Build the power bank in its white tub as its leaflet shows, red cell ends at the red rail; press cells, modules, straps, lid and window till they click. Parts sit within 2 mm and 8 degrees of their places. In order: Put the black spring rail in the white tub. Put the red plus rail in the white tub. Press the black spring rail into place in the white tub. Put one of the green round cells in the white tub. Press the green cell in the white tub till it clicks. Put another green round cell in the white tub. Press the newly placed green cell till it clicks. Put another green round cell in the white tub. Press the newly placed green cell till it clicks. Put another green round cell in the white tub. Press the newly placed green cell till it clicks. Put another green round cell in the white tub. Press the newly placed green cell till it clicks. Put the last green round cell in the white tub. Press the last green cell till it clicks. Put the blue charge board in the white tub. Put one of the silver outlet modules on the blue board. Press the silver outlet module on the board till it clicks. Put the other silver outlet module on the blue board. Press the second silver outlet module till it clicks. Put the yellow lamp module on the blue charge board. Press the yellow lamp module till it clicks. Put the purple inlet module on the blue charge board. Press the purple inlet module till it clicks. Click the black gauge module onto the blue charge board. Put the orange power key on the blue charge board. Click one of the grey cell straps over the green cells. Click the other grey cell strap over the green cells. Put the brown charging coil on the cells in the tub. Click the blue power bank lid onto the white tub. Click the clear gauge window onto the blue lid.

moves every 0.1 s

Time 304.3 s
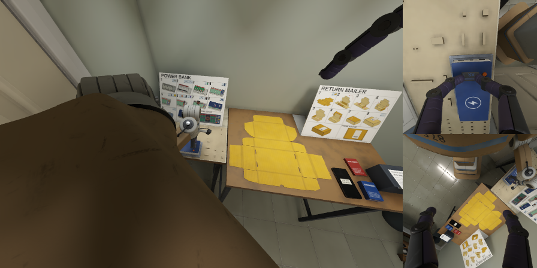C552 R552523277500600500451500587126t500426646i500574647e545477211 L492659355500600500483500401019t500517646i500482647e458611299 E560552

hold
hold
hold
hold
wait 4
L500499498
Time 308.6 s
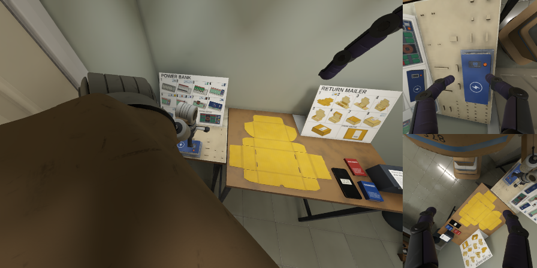C552 R552523277500600500451500587126t500426646i500574647e545477211 L491645354504598521484521404060t500538646i500462647e443607298 E560552

hold
hold
hold
hold
hold
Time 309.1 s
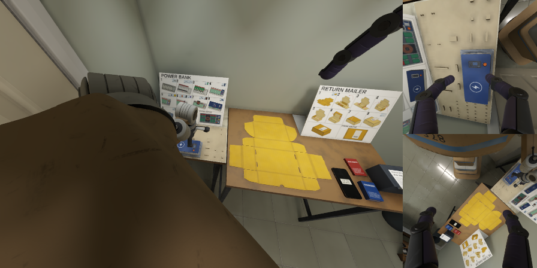C552 R552523277500600500451500587126t500426646i500574647e545477210 L491645354504598521484521404060t500538646i500462647e443607298 E560552

hold
hold
hold
hold
hold
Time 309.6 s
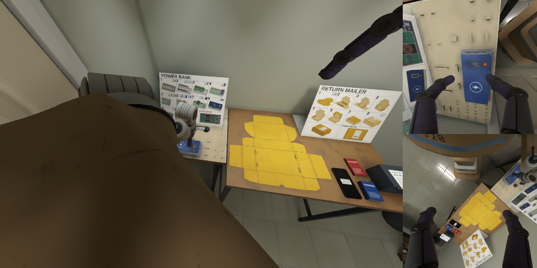C552 R552523277500600500451500587126t500426646i500574647e545477210 L491645354504598521484521404060t500538646i500462647e443607298 E560552

done
